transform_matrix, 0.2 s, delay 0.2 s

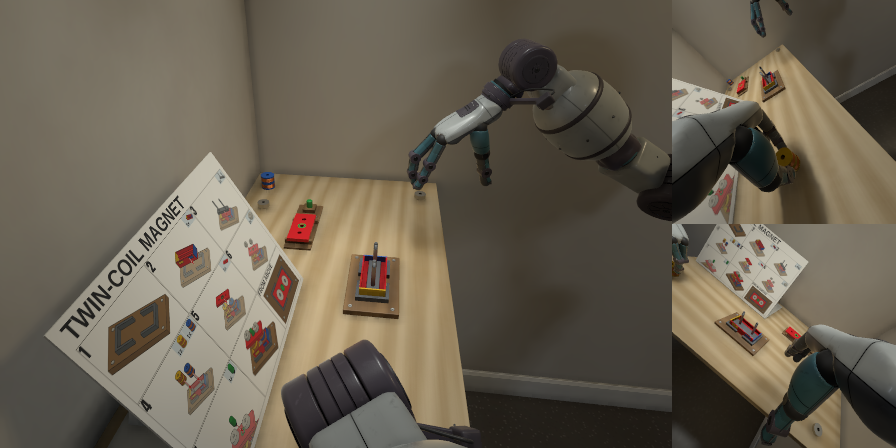R 514 -384 153, 0 0 -100, 94 33 0, 119, tips 21 -14 152, 30 130 154, 6 130 155. L 579 147 38, 0 0 -100, -23 97 0, 15, tips 21 -33 153, 23 -83 155, 9 -54 81. Base. Camera 523 478 570, 22 -81 -54, -96 -27 0
right matrix: -0.334 0.943 -0.003 0.514 0.943 0.334 0.000 -0.384 0.001 -0.003 -1.000 0.153; gripper: 0.119; thumb: 0.021 -0.014 0.152; index: 0.030 0.130 0.154; middle: 0.006 0.130 0.155
left matrix: -0.972 -0.234 0.002 0.579 -0.234 0.972 0.004 0.147 -0.003 0.003 -1.000 0.038; gripper: 0.015; thumb: 0.021 -0.033 0.153; index: 0.023 -0.083 0.155; middle: 0.009 -0.054 0.081
base: 0.000 0.000 0.000

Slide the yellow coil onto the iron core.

right matrix: -0.334 0.943 -0.002 0.514 0.943 0.334 0.000 -0.384 0.001 -0.002 -1.000 0.153
left matrix: -0.947 -0.321 0.003 0.583 -0.321 0.947 0.003 0.116 -0.004 0.002 -1.000 0.097; gripper: 0.000; thumb: 0.023 -0.047 0.150; index: 0.025 -0.069 0.151; middle: 0.009 -0.056 0.078
